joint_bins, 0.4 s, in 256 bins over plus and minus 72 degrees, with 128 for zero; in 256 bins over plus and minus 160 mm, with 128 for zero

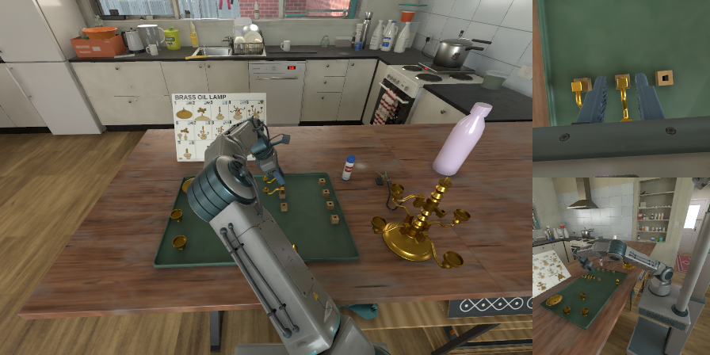R joints -48 57 -57 73 18 71 89, 653 91 993, 2 -47 -88, -100 -3 -1, 30. Torso joints 521. Base. Camera 8 150 1542, 76 0 -65, -1 -100 0

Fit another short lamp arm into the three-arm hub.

128 132 130 132 129 121 128 70 128 128 128 128
